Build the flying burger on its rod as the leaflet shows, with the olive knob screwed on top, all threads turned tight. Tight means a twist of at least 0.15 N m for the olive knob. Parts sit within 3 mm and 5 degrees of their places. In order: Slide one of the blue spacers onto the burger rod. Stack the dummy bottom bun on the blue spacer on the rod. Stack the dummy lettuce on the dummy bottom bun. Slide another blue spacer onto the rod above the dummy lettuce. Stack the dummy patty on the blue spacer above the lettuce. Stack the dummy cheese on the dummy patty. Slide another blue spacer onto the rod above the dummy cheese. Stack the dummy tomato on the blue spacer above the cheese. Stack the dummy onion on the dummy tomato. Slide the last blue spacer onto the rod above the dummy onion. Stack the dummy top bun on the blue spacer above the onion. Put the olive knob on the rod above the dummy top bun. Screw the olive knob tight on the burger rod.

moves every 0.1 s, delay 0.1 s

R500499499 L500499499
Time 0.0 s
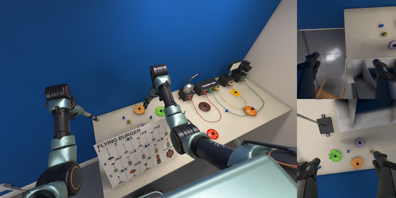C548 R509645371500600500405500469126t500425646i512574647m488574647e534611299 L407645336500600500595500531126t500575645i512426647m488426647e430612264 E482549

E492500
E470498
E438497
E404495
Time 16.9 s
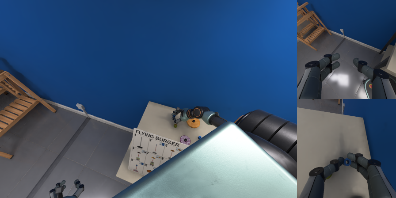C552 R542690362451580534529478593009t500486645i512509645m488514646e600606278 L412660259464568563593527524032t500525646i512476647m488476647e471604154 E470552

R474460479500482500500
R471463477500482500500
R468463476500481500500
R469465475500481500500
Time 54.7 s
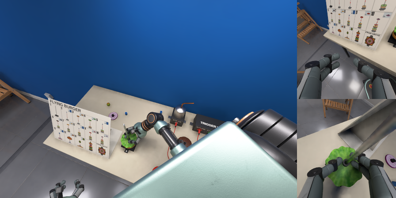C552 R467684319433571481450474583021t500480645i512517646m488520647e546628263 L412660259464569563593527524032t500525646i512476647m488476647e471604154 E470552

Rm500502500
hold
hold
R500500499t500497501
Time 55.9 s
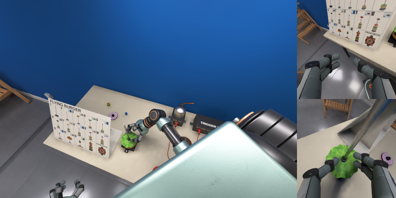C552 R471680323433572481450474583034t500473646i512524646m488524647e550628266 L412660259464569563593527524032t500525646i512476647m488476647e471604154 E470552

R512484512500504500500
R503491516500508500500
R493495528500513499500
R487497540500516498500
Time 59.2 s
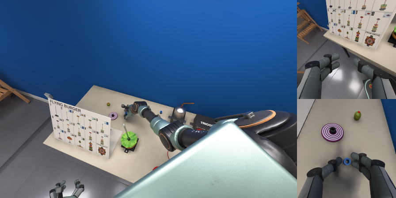C552 R454700374448580530521478595019t500482645i512517646m488518646e523617297 L412660259464569563593527524032t500525646i512476647m488476647e471604154 E470552

Rt500504500i500495500m500496500
Rm500496500
Ri500500499m500499500
Rt500505498i500498499m500497499
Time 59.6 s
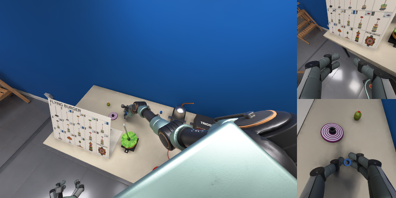C552 R453701375448580530521478595010t500486646i512512646m488515647e522617298 L412660259464569563593527524032t500525646i512476647m488476647e472604154 E470552

R501499499
R501497499t500505498i500497499m500495498
R501492499
R501486499m500494498
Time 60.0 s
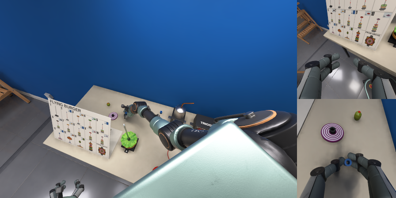C552 R453700375448580530521478595008t500488645i512510645m488516647e523617298 L412660259464569563593527524032t500525646i512476647m488476647e471604154 E470552

R501479498500498500500
R503472495500496500500
R506462490500494500500
R508455485500492500500
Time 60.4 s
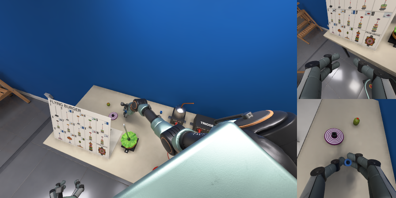C552 R454692374447580528518478596007t500488645i512509645m488516647e525620293 L412660259464569563593527524032t500525646i512476647m488476647e472604154 E470552

R509451482500491500500
R510450480500491500500
R510451479500492500500
R509451479500491501500
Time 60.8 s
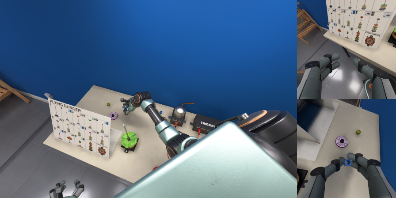C552 R458672366444580522506478597007t500488645i512509645m488516647e531624285 L412660259464569563593527524032t500525646i512476647m488476647e471604154 E470552

R509451478500490501500
R509450477499489500500
R509451478499488500500
R509450479500487500500
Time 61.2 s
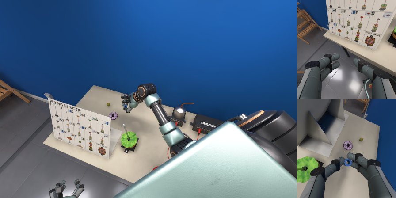C552 R462651357442580514493478597007t500488645i512509645m488516647e534625282 L412660259464569563593527524032t500525646i512476647m488476647e471604154 E470552

R508453480500487500500
R507457482499488500500
R505467486499491501500
R503477490500493501500
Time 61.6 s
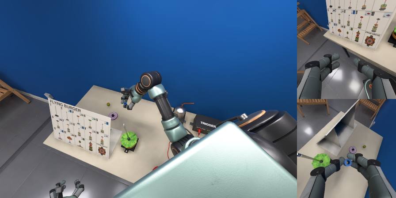C552 R465631348440580503475478594007t500488645i512509645m488516647e535624287 L412660259464569563593527524032t500525646i512476647m488476647e471604154 E470552

R502488495500496500500
hold
hold
hold
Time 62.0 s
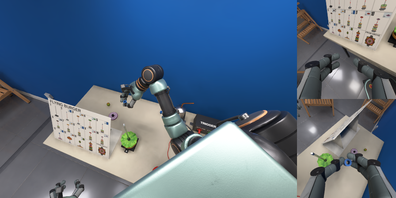C552 R466625345440580499469478593007t500488645i512509645m488516647e535623290 L412660259464569563593527524032t500525646i512476647m488476647e471604154 E470552

B496502500
B485508500
B471516499
B461523499
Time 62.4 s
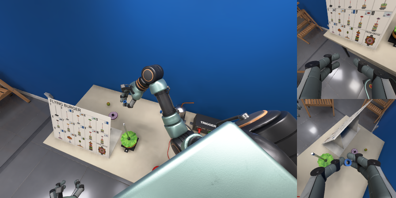C552 R466626344440580499469479593007t500488645i512509645m488516647e535623287 L412660258464569563593527524032t500525646i512476647m488476647e472603151 E470552

B458525499
B461523499
B472516499
B486508500
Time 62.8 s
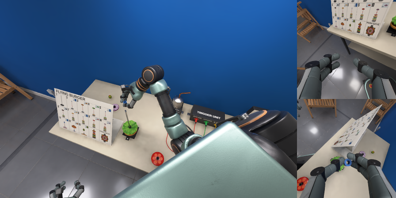C551 R466625345440580500469477592007t500488645i512509645m488516647e535624292 L412660259464568564593527524032t500525646i512476647m488476647e471603156 E470552

hold
hold
hold
hold
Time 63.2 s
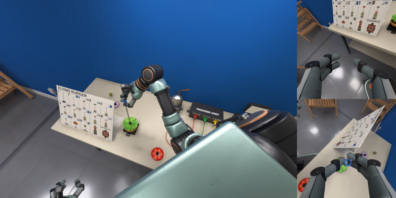C552 R466626346440580499470478593007t500488645i512509645m488516647e535623290 L412660259464569563593527524032t500525646i512476647m488476647e472604155 E470552

R500496491
hold
hold
Rt500503499m500493497
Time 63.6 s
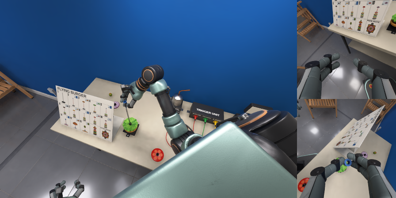C552 R466625345440580499469478593007t500488645i512509645m488516647e535624290 L412660259464568563593527524032t500525646i512476647m488476647e472603155 E470552

hold
hold
R501502499
R501505497
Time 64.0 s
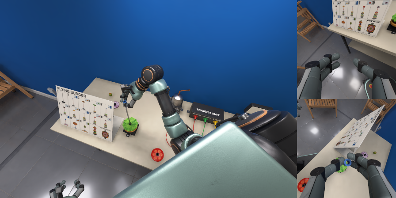C552 R466626345440580499469478593007t500487645i512509645m488515646e535623289 L412660259464569563593527524032t500525646i512476647m488476647e471604153 E470552

R501507497
R500508499
R500508501
R500508501
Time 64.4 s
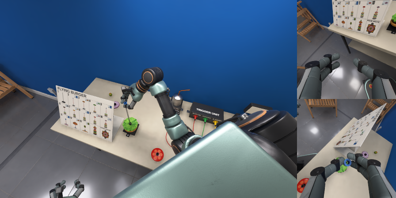C552 R466629345440580499470478593007t500487645i512509645m488515646e536624288 L412660259464568563593527524032t500525646i512476647m488476647e471604154 E470552

R501507500
R501506499
R501505498
R500504498
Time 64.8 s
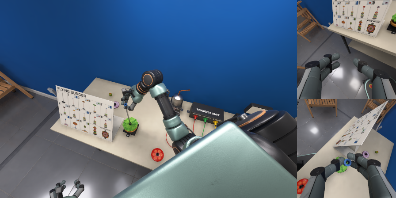C552 R466632346440580499469478593007t500487645i512509645m488515646e537625287 L412660259464569563593527524032t500525646i512476647m488476647e471604154 E470552

R500503499
hold
hold
hold
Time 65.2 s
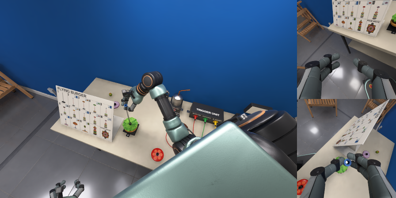C552 R466634346440580499469478593007t500487645i512509645m488515646e537625286 L412660259464569563593527524032t500525646i512476647m488476647e471604154 E470552

R501507499
R501516498
R501522498
R501524499
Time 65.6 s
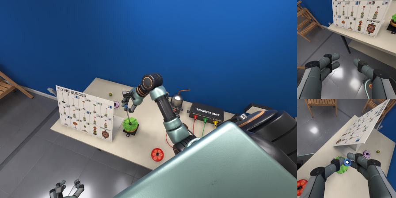C552 R466637345440580499469478593007t500487645i512509645m488515646e538625285 L412660259464569563593527524032t500525646i512476647m488476647e471604154 E470552

R501532499
R501540499
R501545499
R501547499
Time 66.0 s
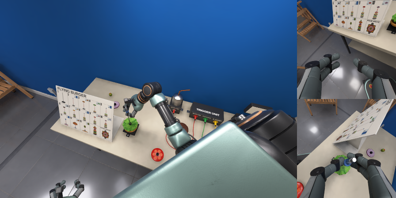C552 R466651345440580499469478593007t500487645i512509645m488515646e540626280 L412660259464569563593527524032t500525646i512476647m488476647e471604154 E470552

R501547499
R501545499
R501536499
R501528499
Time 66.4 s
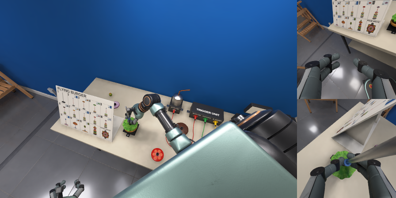C552 R466672345440580499469478593007t500487645i512509645m488515646e541627277 L412660259464569563593527524032t500525646i512476647m488476647e471604154 E470552

R501518499
R501511499
R501505499
hold
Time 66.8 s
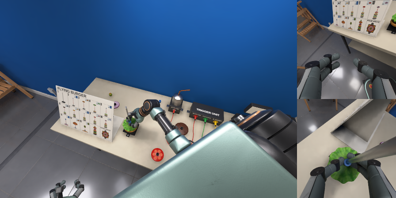C552 R466681345440580499469478593007t500487645i512509645m488515646e541627277 L412660259464569563593527524032t500525646i512476647m488476647e471604154 E470552

hold
Rt500502499m500497499
Rt500499500m500499500
Rt500498500i500502500m500501500
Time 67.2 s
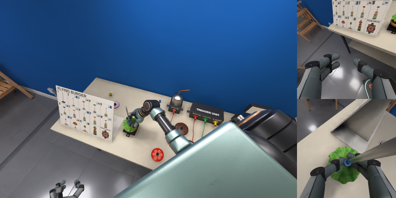C552 R466681345440580499470478593008t500487645i512509645m488515646e541627277 L412660259464569563593527524032t500525646i512476647m488476647e471604154 E470552

Rt500497500i500503500m500503500
Rt500496500i500505500m500504500
Rt500491500i500509501m500508500
Rt500491500i500511501
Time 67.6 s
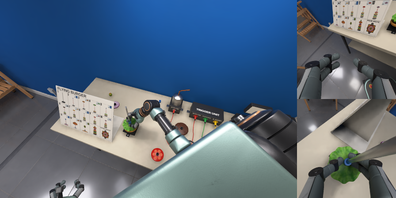C552 R466682345440580499469478593015t500483645i512513645m488519646e541627277 L412660259464569563593527524032t500525646i512476647m488476647e471604154 E470552

Ri500509501m500503500
Rm500501500
hold
hold
R500498500
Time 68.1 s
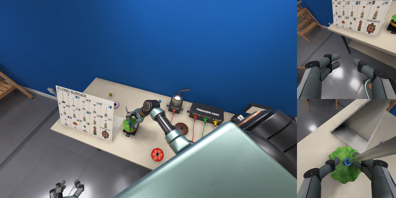C552 R466681345440580499470478593031t500475645i512523646m488524646e541627277 L412660259464569563593527524032t500525646i512476647m488476647e471604154 E470552

hold
R500498500
R502496501
R504494502
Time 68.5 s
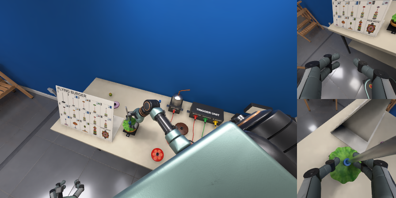C552 R466681345440580499470478593031t500475645i512523646m488524646e541627277 L412660259464569563593527524032t500525646i512476647m488476647e471604154 E470552

R508491504
R513488505
R518485505
R521481504
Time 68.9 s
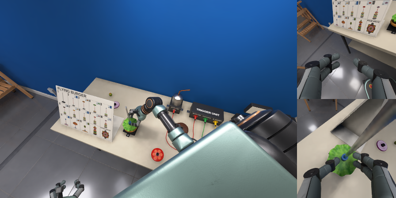C552 R470677347440580499470478593031t500475645i512523646m488524646e544627279 L412660259464569563593527524032t500525646i512476647m488476647e471604154 E470552

R522483503500499500500
R522490501500498501500
R527498500500497502500
R537504499500495502500
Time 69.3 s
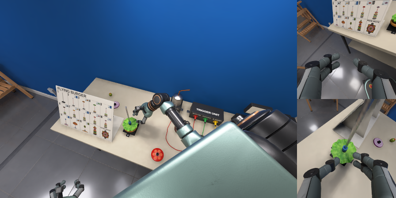C552 R480671349439579498468478592031t500475645i512523646m488524646e554626281 L412660259464569563593527524032t500525646i512476647m488476647e471604154 E470552

R545507498500495502500
R549509497499495502500
R551509497499494502500
R552509497500494502500
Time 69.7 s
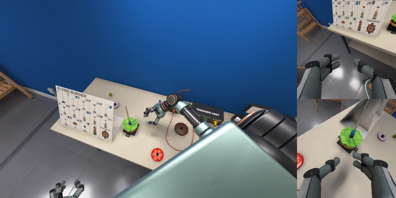C552 R499675348437578493462477590031t500475645i512523646m488524646e572622283 L412660259464569563593527524032t500525646i512476647m488476647e471604154 E470552

R551510496500495503500
R550511496500496503500
R550511496500496502500
R550511496499496502500
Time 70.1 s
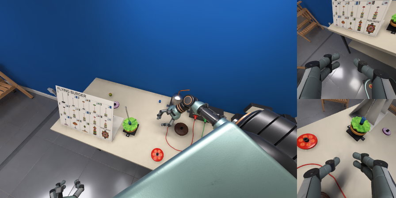C552 R521679347435575488456476587031t500475645i512523646m488524646e590613285 L412660259464569563593527524032t500525646i512476647m488476647e471604154 E470552

R550511495499497502500
R549511496500498502500
R547511496500497502500
R544511497500497502500
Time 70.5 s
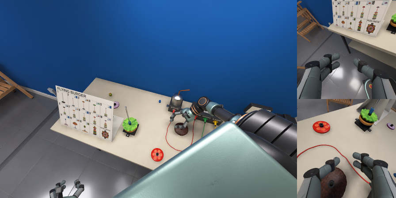C552 R543684345433573485453475585031t500475645i512523646m488524646e599604286 L412660259464569563593527524032t500525646i512476647m488476647e471604154 E470552

R537510497499497501500
R526507498499498501500
R514504499
R505501499500499500500
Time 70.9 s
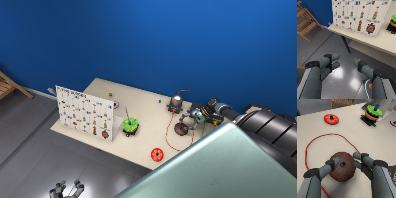C552 R557688345432571482451474583031t500475645i512523646m488524646e600603289 L412660259464569563593527524032t500525646i512476647m488476647e471604154 E470552

hold
hold
hold
hold
hold
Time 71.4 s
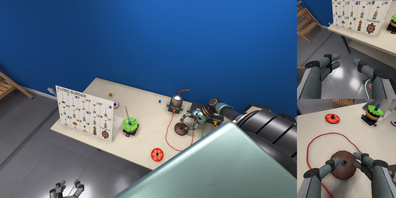C552 R558689345432571481450475583031t500475645i512523646m488524646e600603289 L412660259464569563593527524032t500525646i512476647m488476647e471604154 E470552

R498500499
hold
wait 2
R497505498t500501500
R495512497t500504499i500498500m500497500
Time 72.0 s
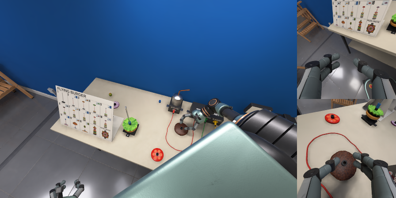C552 R557689344432571481450475583031t500475645i512523646m488524646e599604289 L412660259464569563593527524032t500525646i512476647m488476647e471604154 E470552

R495514498t500501500i500501500m500499500
R497512499t500503499i500498500m500497499
R498511499t500501500m500498500
R499510499i500499500m500499500
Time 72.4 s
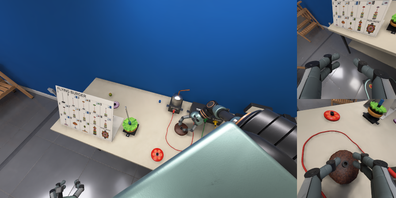C552 R556694344432571481450474583028t500477645i512523646m488522646e595607290 L412660259464569563593527524032t500525646i512476647m488476647e471604154 E470552

Rt500504499i500497499m500497499
Rt500500501i500500501m500500501
Rt500502500i500498500m500498500
Rt500499500i500501500m500501500
